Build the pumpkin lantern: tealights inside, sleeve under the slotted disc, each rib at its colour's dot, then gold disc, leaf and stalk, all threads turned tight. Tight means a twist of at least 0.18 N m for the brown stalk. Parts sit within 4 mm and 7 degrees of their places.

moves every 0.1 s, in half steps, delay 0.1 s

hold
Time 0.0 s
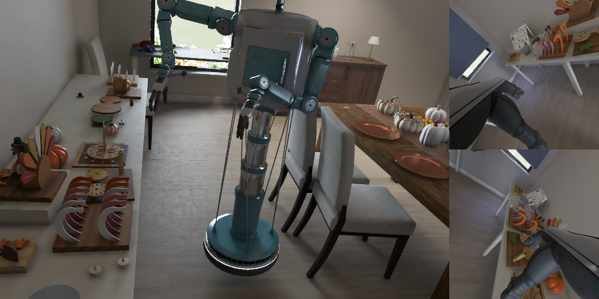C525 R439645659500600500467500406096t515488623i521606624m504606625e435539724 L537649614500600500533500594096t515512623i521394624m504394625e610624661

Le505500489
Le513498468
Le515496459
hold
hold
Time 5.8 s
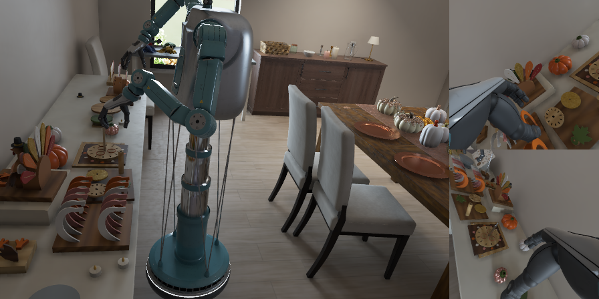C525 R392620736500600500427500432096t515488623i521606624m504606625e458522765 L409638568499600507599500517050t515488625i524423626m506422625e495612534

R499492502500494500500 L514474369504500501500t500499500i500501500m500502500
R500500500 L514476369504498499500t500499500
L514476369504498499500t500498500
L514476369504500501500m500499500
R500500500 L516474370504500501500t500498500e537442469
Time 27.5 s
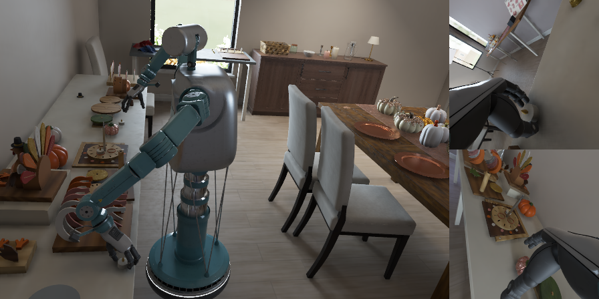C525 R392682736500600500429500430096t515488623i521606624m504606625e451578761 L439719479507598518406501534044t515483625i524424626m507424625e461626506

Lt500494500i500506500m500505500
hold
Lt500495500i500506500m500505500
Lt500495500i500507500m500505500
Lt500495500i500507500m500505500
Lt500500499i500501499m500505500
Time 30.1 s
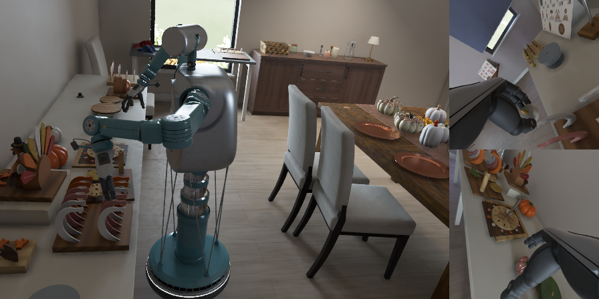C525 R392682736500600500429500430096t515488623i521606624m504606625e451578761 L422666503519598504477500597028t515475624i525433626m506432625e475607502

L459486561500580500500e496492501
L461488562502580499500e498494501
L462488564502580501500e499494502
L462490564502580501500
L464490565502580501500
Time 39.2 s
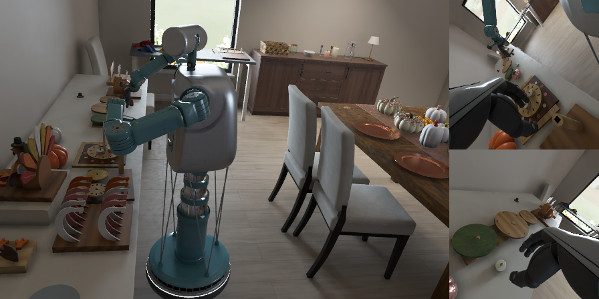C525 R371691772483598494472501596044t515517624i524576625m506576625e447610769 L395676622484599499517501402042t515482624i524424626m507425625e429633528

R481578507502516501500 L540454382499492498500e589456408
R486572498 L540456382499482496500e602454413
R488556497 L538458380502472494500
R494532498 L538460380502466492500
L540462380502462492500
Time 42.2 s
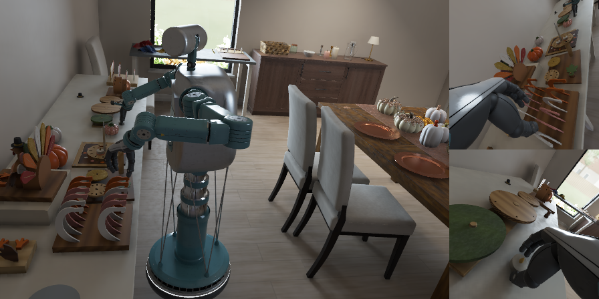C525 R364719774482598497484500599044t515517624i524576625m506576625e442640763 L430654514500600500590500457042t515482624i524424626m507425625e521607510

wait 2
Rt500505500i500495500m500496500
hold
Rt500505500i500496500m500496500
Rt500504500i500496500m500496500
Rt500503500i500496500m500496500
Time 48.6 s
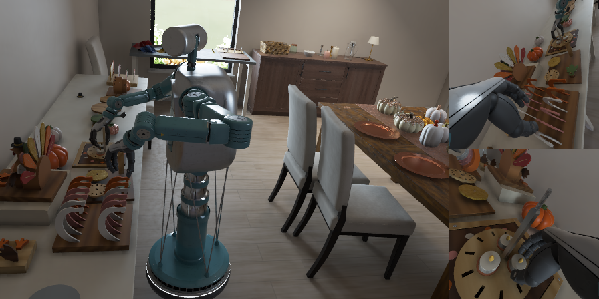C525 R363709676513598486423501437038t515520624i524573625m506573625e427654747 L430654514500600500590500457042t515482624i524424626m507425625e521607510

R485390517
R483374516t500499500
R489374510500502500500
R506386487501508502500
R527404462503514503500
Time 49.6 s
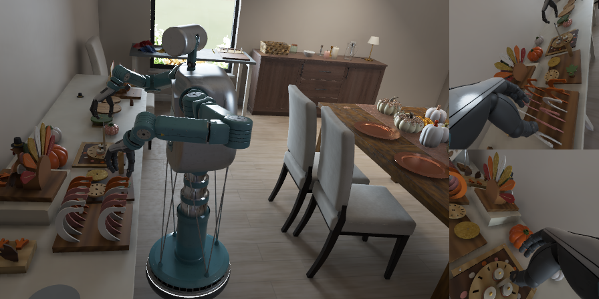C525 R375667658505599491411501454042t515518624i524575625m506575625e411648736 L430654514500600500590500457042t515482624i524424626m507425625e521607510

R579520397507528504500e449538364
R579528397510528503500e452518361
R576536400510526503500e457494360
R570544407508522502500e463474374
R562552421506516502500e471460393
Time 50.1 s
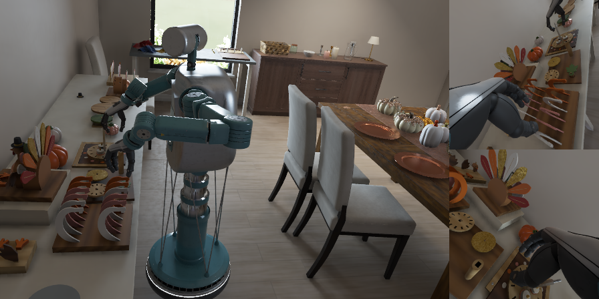C525 R394674631500600498403500477042t515518624i524575625m506575625e399651701 L430654514500600500590500457042t515482624i524424626m507425625e521607510

R540550451504510501500e480464435
R519544476e491478473
R506528493e495492495
hold
hold
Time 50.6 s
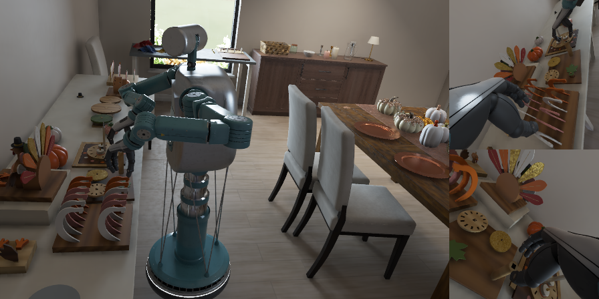C525 R402684622499600500401499483042t515518624i524575625m506575625e396646692 L430654514500600500590500457042t515482624i524424626m507425625e521607510

hold
hold
hold
R499522502e498494506
R497542503e497492510
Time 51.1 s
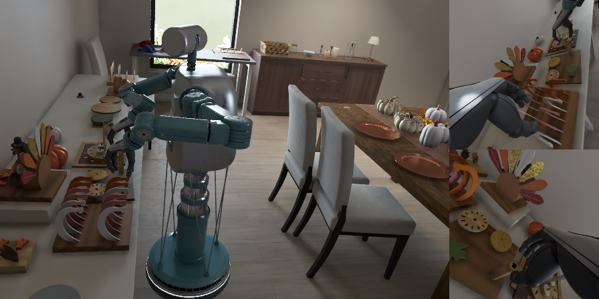C525 R402686622500600500401500483042t515518624i524575625m506575625e396645693 L430654514500600500590500457042t515482624i524424626m507425625e521607510

R497548505e499500510
R497542503e504510507
R499528502
hold
hold
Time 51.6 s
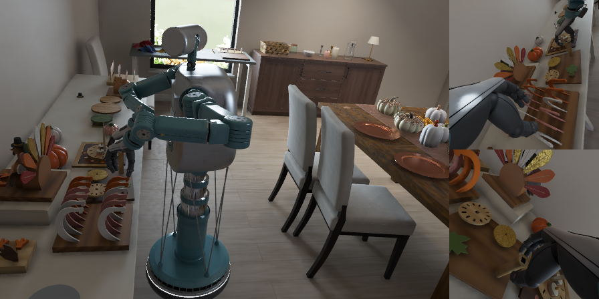C525 R401694623500600500401500483042t515518624i524575625m506575625e396647694 L430654514500600500590500457042t515482624i524424626m507425625e521607510

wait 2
Rt500505500i500495500m500495500
hold
Ri500495500m500495500
Rt500504500i500495500m500495500
Ri500495500m500495500
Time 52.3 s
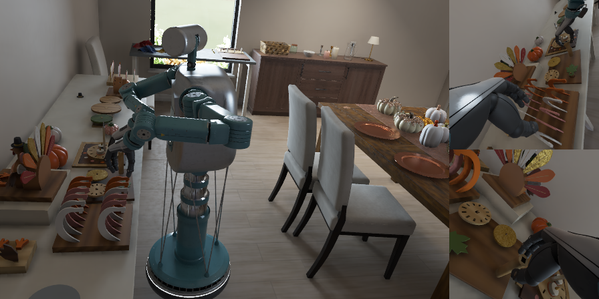C525 R401694623500600500401500483030t515524624i524569626m506569625e396646694 L430654514500600500590500457042t515482624i524424626m507425625e521607510

Rt500504500i500494500m500495500
Rt500504500i500494500m500495500
Rt500504500i500494500m500495500
Rt500504500i500494500m500495500
Rt500499500i499499500m500495500
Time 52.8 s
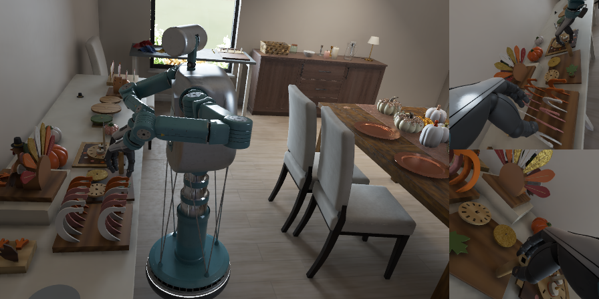C525 R401694623500600500401500483019t515527625i525561626m506561625e396646694 L430654514500600500590500457042t515482624i524424626m507425625e521607510

Rt500503499i499497499m500499499
Rt501508498i499496498m500498498
Rt501514497i499494498m500497498
Rt501511498m500497499
R500488500
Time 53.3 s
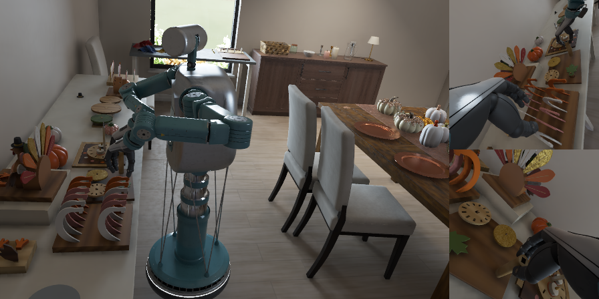C525 R401694623500600500401500483017t515529624i524561626m506561625e396646694 L430654514500600500590500457042t515482624i524424626m507425625e521607510

R500466500
R500444500m500496498e486464492
R498430501t501510497e476436489
R488416515501502498500e468402504
R471404538501504498500e468372533
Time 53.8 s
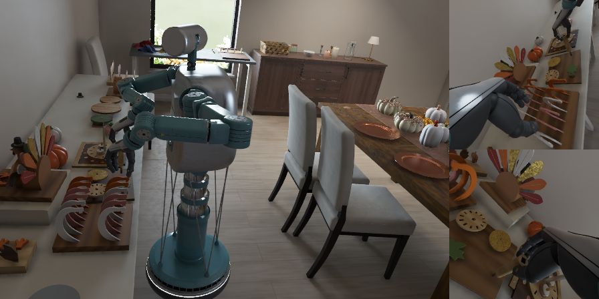C525 R400680624500600500401500483017t515529624i524561626m506561625e392634694 L430654514500600500590500457042t515482624i524424626m507425625e521607510

R455398560500506500500t501511497i499493498e478350567
R445404574500508500500t501512497m499495498e498372593
R440412583501508498500t501513497e516416610
R435420588501506498500i498493498e529450615
R431430593502506501500e537470616
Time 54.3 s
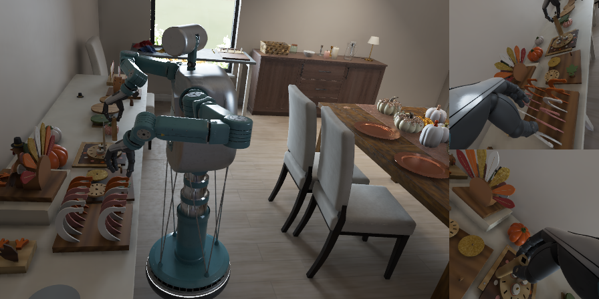C525 R387656643501600500401501489016t515529624i524561626m506561625e393607718 L430654514500600500590501457042t515482624i524424626m507425625e521607510

R427434596502508501500e546476608
R430446593e550484598
R435464588500504500500
R451488568499504502500
R473514538
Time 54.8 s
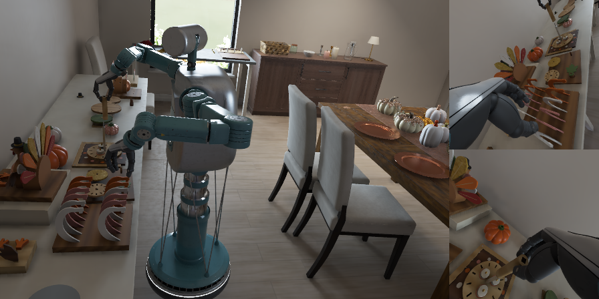C525 R370645667500600499400500494016t515529624i524561626m506561625e405604741 L430654514500600500590501457042t515482624i524424626m507425625e521607510

R488524513
R497518503502500501500
R500510500
hold
hold
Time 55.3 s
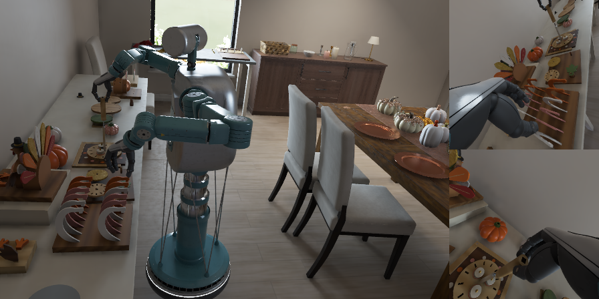C525 R369648668500600500400500494016t515529624i524561626m506561625e406606742 L430654514500600500590500457042t515482624i524424626m507425625e521607510

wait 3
R500504500496500499500
R498506501494500500500
R498506501494500500500
R500508500
R500518500
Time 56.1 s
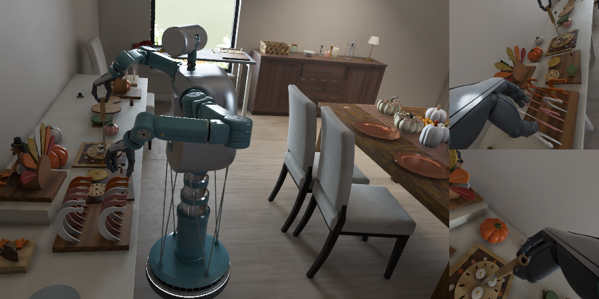C525 R368649668500600497400500494016t515529624i524561626m506561625e407608744 L430654514500600500590500457042t515482624i524424626m507425625e521607510

R500530500
R500536500
R500534500
R499528502
R499520502
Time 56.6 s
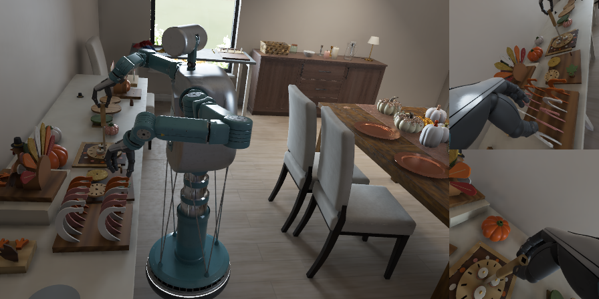C525 R368657668500600497400500494016t515529624i524561626m506561625e407612744 L430654514500600500590500457042t515482624i524424626m507425625e521607510

R500510500
hold
hold
hold
hold
R500522500
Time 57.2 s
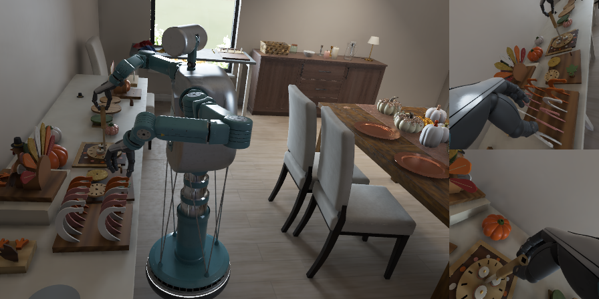C525 R368659668500600497400500494016t515529624i524561626m506561625e407612744 L430654514500600500590500457042t515482624i524424626m507425625e521607510

R500546500e500514500
R500568500
R500576500
R500580500
R500578500
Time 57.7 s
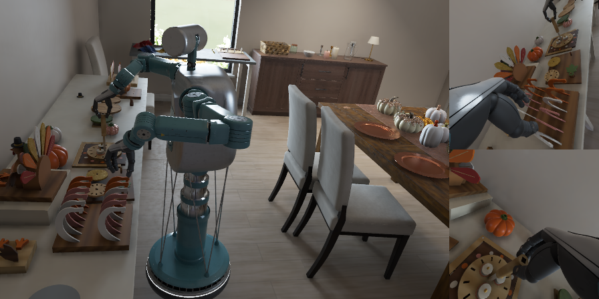C525 R369673668500600497400500494016t515529624i524561626m506561625e407620744 L430654514500600500590500457042t515482624i524424626m507425625e521607510

R500576500
R500568500e500526494
R500550500500500500500
R500532500
R500516500
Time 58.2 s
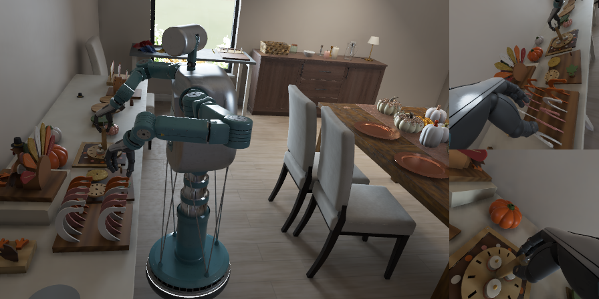C525 R368690668500600497400500494016t515529624i524561626m506561625e407626742 L430654514500600500590500457042t515482624i524424626m507425625e521607510

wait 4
Rt500506499i499496499m500498500
R499500502t500499500i500499500m500499500
R499498502i500501500m500501500
Rt500499500i500502500m500502500
R500498500t500499500i500503500m500503500
R500494500t500498500i500503500m500503500
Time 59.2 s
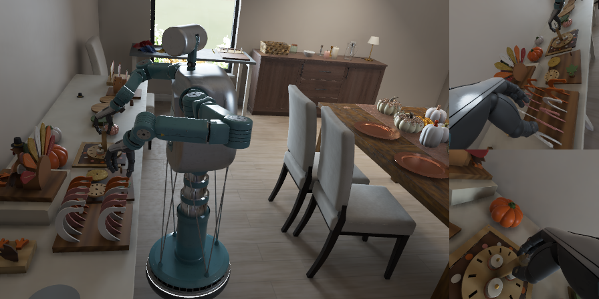C525 R368690668500600497400500494021t515527625i524563626m506563625e407626742 L430654514500600500590500457042t515482624i524424626m507425625e521607510

R500478500t500492500i500510500m500508500
R501462496t500488500i500514499m500513500
R505460474500498500500t500484500i500517499m501517500
R510470447500492500500t500483500i500517500m501518500
R519486414502478501500t501482500i500517500m501518500e458498439
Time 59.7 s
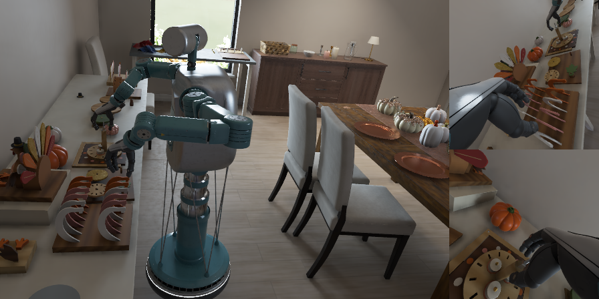C525 R370683663500600497400500492058t514510625i524583625m506582625e404624739 L430654514500600500590500457042t515482624i524424626m507425625e521607510

R523496390502466501500t501482499i500517500m500518500e452500423
R527506377500456500500t501484498i499513500m500518500e457506414
R529512375500452500500i499508500e464510412
R529514375500450500500i500506499e470510409
R529516375500450500500e477510409
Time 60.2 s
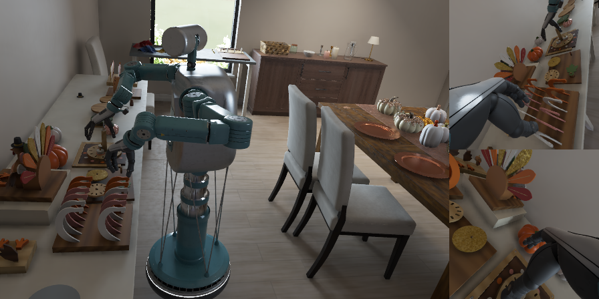C525 R376685632501600498410500455096t516489623i523603625m507606625e393625717 L430654514500600500590500457042t515482624i524424626m507425625e521607510

R527520375499450502500e483512409
R529522377499450502500e489512404
R529524377499450502500e495510403
R527526377499450502500e502510401
R526530379499452502500e511512397
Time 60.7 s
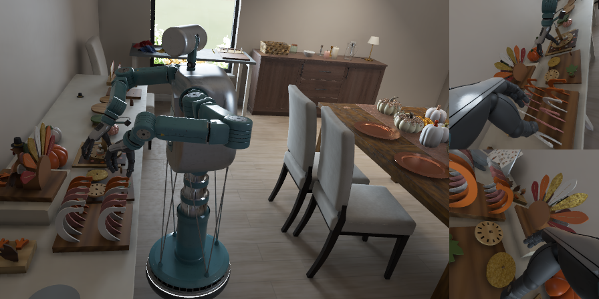C525 R383690600501600500439500421096t516489623i524606624m507606625e390628691 L430654514500600500590500457042t515482624i524424626m507425625e521607510

R528534381498454501500e519514397
R526538389498462501500e530530403
R520540404498472501500e539556417
R513542437498486499500e539564448
R505542472e529554477
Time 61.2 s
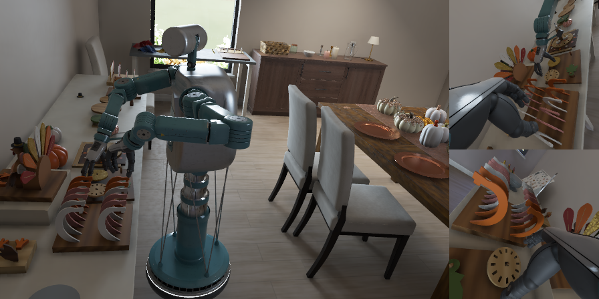C525 R388700574500600500465500406096t516489623i524606624m507606625e398637668 L430654514500600500590500457042t515482624i524424626m507425625e521607510

R500526494e516532494
hold
hold
R499502502
hold
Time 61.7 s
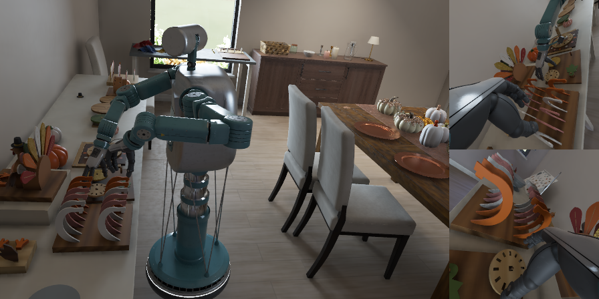C525 R388703573500600499465499406096t516489623i524606624m507606625e400641668 L430654514500600500590500457042t515482624i524424626m507425625e521607510

hold
hold
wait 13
R498520501e508520500
R497542503e516538500
R497552503e519538497
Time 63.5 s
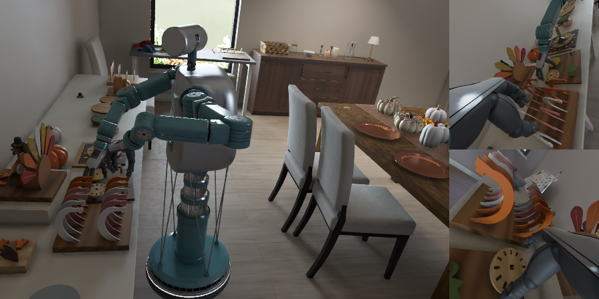C525 R388707574500600499465499406096t516489623i524606624m507606625e401645668 L430654514500600500590500457042t515482624i524424626m507425625e521607510

R499546502
R500528500
R500510500
hold
hold
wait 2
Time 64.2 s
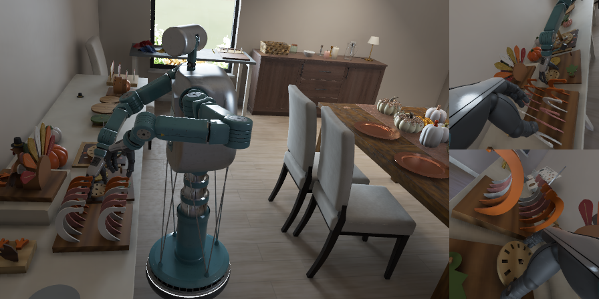C525 R388714574500600499465499406096t516488623i524606624m507606625e404649667 L430654514500600500590500457042t515482624i524424626m507425625e521607510

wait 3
Rt500501501i500498501
Rt499510501i500492501m500495500
Rt500509501
Rt500505501i500495500m500495500
Rt500500501i500501500m500495500
R500502500m500495500
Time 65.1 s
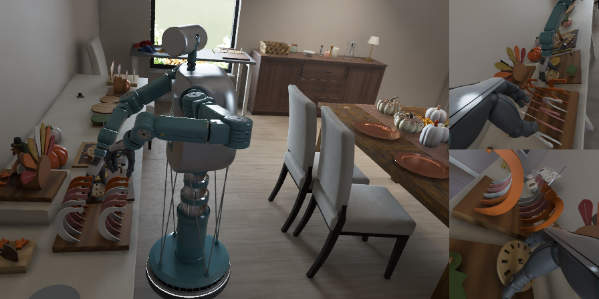C525 R388714574500600499465499406094t515491624i524601625m506600625e403649667 L430654514500600500590500457042t515482624i524424626m507425625e521607510

Rt500502501i500495501m500499500
Rt500508502i500493501m500498500
Rt500512503i499492501m500496501
R499486502
R498464506t501512502m500495500
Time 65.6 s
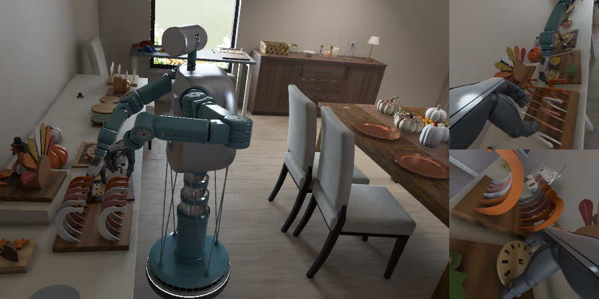C525 R388712574500600499465499406092t515493624i524599625m506599626e403648667 L430654514500600500590500457042t515482624i524424626m507425625e521607510

R495444528i500493501
R486432560
R479428587t500511502
R477428601502502501500e462462604
R477432610502504501500e469458608
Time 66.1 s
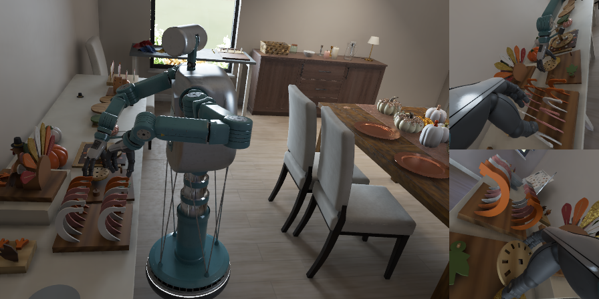C525 R384696590499600499464499407091t515493624i524599625m506599625e395641686 L430654514500600500590501457042t515482624i524424626m507425625e521607510

R476434612501504498500e480458613
R476436614501504498500e490460613
R475438616501504498500e501458612
R475442617502504499500
R473444617502504499500
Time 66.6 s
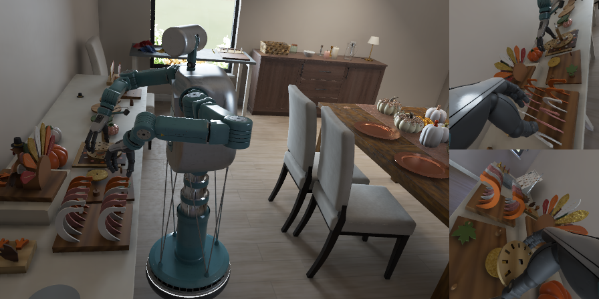C525 R378680620499600499461499408091t515493624i524599625m506599625e394631715 L430654514500600500590501457042t515482624i524424626m507425625e521607510

R474448619502504499500
R472450619500504500500
R472454621500504500500
R471460623501504498500e558466594
R475474617501504498500e561474583
